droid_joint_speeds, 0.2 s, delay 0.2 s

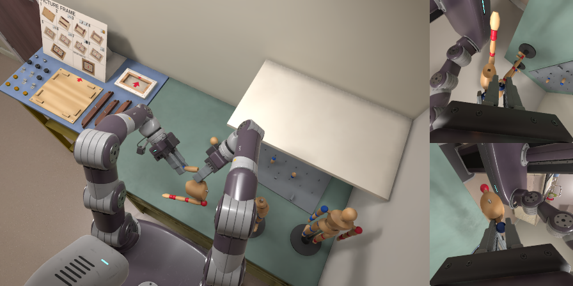R joints -17 21 5 88 -144 -100 116, 324 25 364, -63 41 -66, -70 7 71, 20. L joints 16 23 -8 123 -134 -87 70, 333 101 318, -26 -82 -50, 86 3 -50, 15. Torso joints 714. Base. Camera 55 -173 1284, 39 21 -90, 49 -87 0

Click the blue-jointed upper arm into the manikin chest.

[0.00, -0.01, 0.00, 0.01, 0.00, 0.00, 0.00, 1.00, 0.03, -0.13, -0.01, 0.10, -0.03, -0.04, -0.02, 1.00, 0.000, 0.000, 0.000, 0.00]
